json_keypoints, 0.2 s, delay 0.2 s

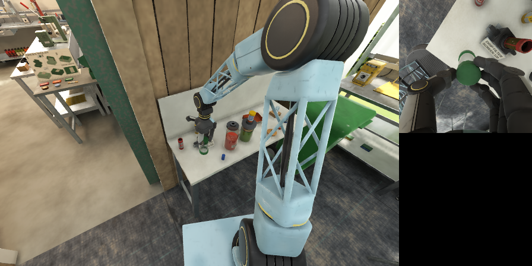R 605 85 209, 0 0 -100, 86 -50 0, 47, tips 0 -29 176, 30 25 178, 0 41 178, -30 21 177. Camera 20 192 876, 69 -10 -72, -14 -99 0
{"arm": {"points": [605.2, 85.1, 329.3, 576.5, 101.5, 209.2, 634.0, 68.0, 209.4], "thumb": [0.0, -29.3, 175.6], "index": [30.3, 24.7, 178.1], "middle": [0.0, 40.6, 178.2], "ring": [-30.3, 20.8, 177.0]}}

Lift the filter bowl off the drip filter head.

{"arm": {"points": [607.7, 88.3, 273.5, 600.1, 112.4, 153.4, 616.6, 63.3, 153.7], "thumb": [0.0, -13.0, 170.2], "index": [30.3, 16.6, 175.7], "middle": [0.0, 29.7, 176.3], "ring": [-30.3, 16.0, 175.4]}}
